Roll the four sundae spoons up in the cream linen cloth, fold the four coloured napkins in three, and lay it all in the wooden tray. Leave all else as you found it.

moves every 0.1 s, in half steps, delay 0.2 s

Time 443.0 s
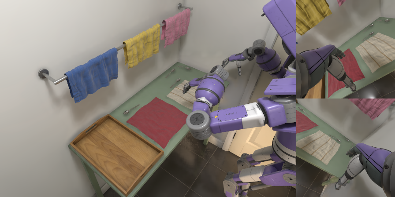C542 R633692525500600500424500565096t515488623i521606624m504606625r487607622e708691495 L565690466500600500576500435096t515512623i521394624m504394625r487393622e550659384

hold
B504501500
B514505500
B527509500
B540513501
B549517501
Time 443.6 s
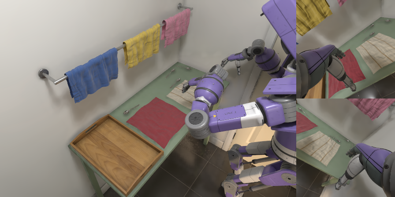C542 R631692526500600501424499565096t515488623i521606624m504606625r487607622e705691496 L562690467500600500576501435096t515512623i521394624m504394625r487393622e548659385

B556519501
B558520501
B556519501
B552517501
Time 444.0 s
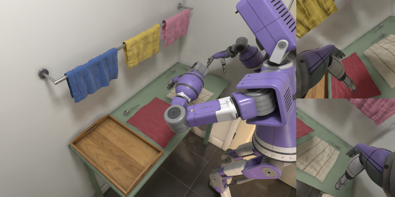C542 R608692535500600500424500565096t515488623i521606624m504606625r487607622e686691504 L540690476500600500576500435096t515512623i521394624m504394625r487393622e528659393

B543514501
B531511500
B519507500
hold
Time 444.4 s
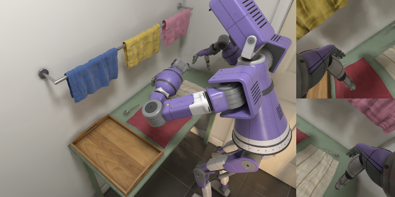C542 R586692544500600500424500565096t515488623i521606624m504606625r487607622e663691513 L518690485500600500576500435096t515512623i521394624m504394625r487393622e506659401

hold
hold
hold
hold
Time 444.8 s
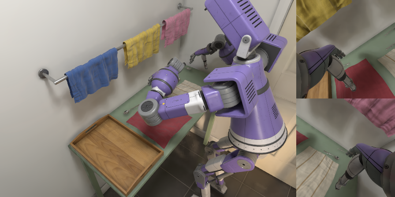C542 R584692545500600500424500565096t515488623i521606624m504606625r487607622e658691515 L516690486500600500576500435096t515512623i521394624m504394625r487393622e501659403

hold
hold
hold
hold
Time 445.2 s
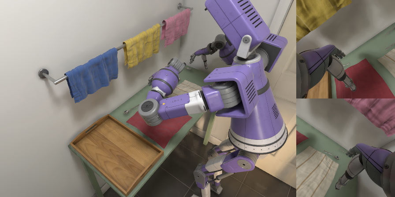C542 R584692545500600500424500565096t515488623i521606624m504606625r487607622e659691515 L516690486500600500576500435096t515512623i521394624m504394625r487393622e502659403

Ri499500500m500490500r500497501
Ri497500500m500466493r500476499
Ri495500500m501446471r501442481
Ri495500500m502452457r502441455
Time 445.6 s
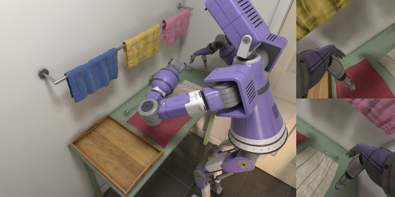C542 R584692545500600500424500565096t515488623i520606624m504599625r487604622e659691515 L516690486500600500576500435096t515512623i521394624m504394625r487393622e501659403

Rm501475463r503464450
hold
Rm501498493r500501488
Rm501500495r500501495
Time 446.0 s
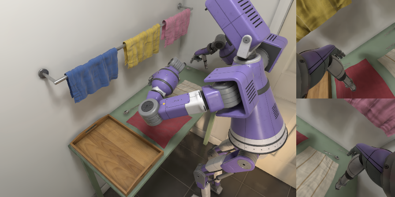C542 R584692545500600500424500565072t515488623i515605624m506544581r490539575e659691515 L516690486500600500576500435096t515512623i521394624m504394625r487393622e501659403

Rm500500496
hold
Rr500500499 Li499500500m500505500r500501500
Li497500500m500529496r500518501
Li496500500m501553477r501548490
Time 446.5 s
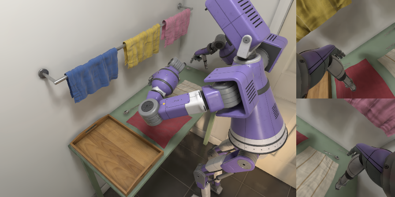C542 R584692545500600500424500565072t515488623i515605624m506544575r490540567e659691515 L516690486500600500576500435096t515512623i521394624m504394625r487393622e501659403

Li496500500m502551460r502562461
Li497500500m502529456r502542450
Lm501510473r502516463
Lr501502482
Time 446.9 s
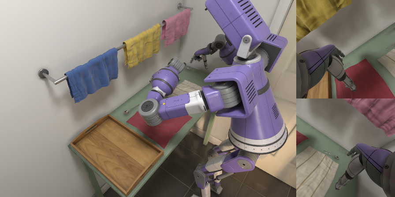C542 R584692545500600500424500565072t515488623i515605624m506543574r490540566e659691515 L516690486500600500576500435076t515512623i517395624m505447602r488445608e501659403

Lm500501497r500500492
hold
Rt500501500i500496501 Lt500499500i500501500
R496502501t500506502i500488502 L496502501t500494501i500507501
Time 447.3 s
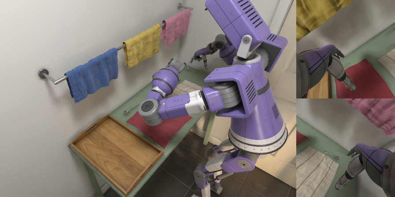C542 R584692545500600500424500565072t515488623i515605624m506543574r490540566e659691515 L516690486500600500576500435071t515512623i515396624m506457575r490460568e501659403

R492504502t500511501i500483497 L492506500t500489501i500511501
R483508506t500514500i500486494 L482512500500502500500t500486500i500509499
R473514510500498500500t500511497i500489487 L472516502t500487496
R464520512t500509493i501489486 L460524505500504500500t500488489i500507490
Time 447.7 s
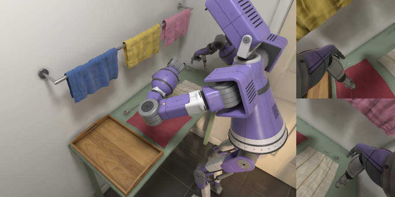C542 R583692545500600500424500565059t515494625i515592625m506543574r490540566e658691515 L515691486500600500576500435060t515506624i515405627m506457574r490460566e501659403

R458526513500498500500t500511486i501490490 L452530504500504500500t500488484i500511483
R456530514t500510485i501490495 L449534503500504500500t501490487i501510485
R456534514500498500500t501511489i501491499 L449536503502506500500t501489493i501509492
R458536513t501511495i501495500 L450538505502506500500t501490498i501510498
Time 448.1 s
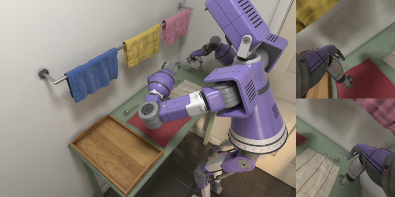C542 R576697547500600500423500564035t516510617i516576609m506543574r490540566e653692517 L507696486500600500574500433035t516488614i516419616m506457574r490460566e502660399

R460536513500498502500t501510499i500495500 L450538505500504502500t501489499i501510499
R460538513500496502500t500505500i500499499 L452540504500504502500i501506499
R464538512t500502499i501494498m500500498r500500498 L452542504500504500500t500498500i500501500
R466540512t500497500i500498500m500501500r501500500 L454542504500506500500t500501499i501506498m500500498r500500498
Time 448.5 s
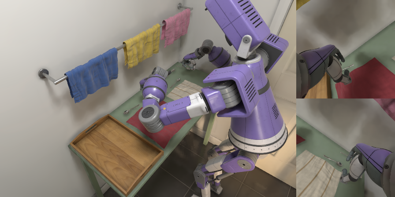C542 R567704551500600500422500563017t517523606i517568608m506543574r490540566e647693516 L496704487500600500572500430016t517475607i517431608m506457574r490460566e502661395

R466542512500498502500t501502500m500500501r500500501 L456542504t500504500i500503500m500499500r500500499e502502500
R469542509t501504500m500500501r500500501 L456544504502504500500t500499500i500501500e500502502
R471542508500498500500 L456544505502504500500t501493498i501505498m500500499r500500499
R473544508t500504498i501494498m500500499r500500499 L458546505t500498500i500500501m500500501r500500501
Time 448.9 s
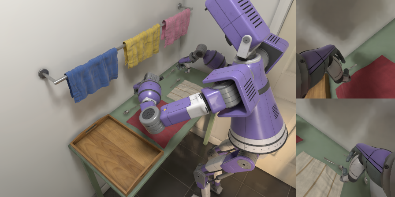C542 R559713553500600500421500561015t517525606i518565607m506544574r490540566e642694515 L486713488500600499569499428012t517473606i518436607m506457573r490460565e503662395

R473546510t500499500i500499500m500501500 L460546505i500499501m500500501
R479544507t500500501i500501501m500500501r500500501 L468542503500500502500t500502501
R485536505m500500501r500500501 L474534504
R491526504i500501500 L480526504
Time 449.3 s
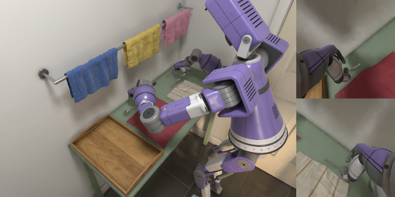C542 R553723555500600499420501560008t517529605i518562607m506543573r490540565e638696514 L476723489501600500568499426009t517470606i518436608m506456574r490460566e504665397

R494516501 L488516501
R498508500 L496508499
hold
L500500500
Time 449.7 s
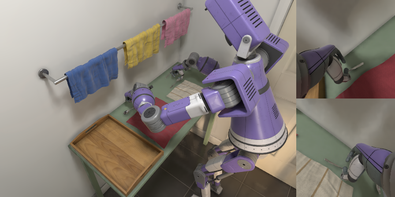C542 R550729556500600499420500560010t517529607i518565608m506543574r490540566e636697512 L472729490500600500568500426010t518471606i518436608m506456574r490460566e505666399

hold
hold
R498504500 L496504499
R497510503 L491510498
R495518503 L489518496
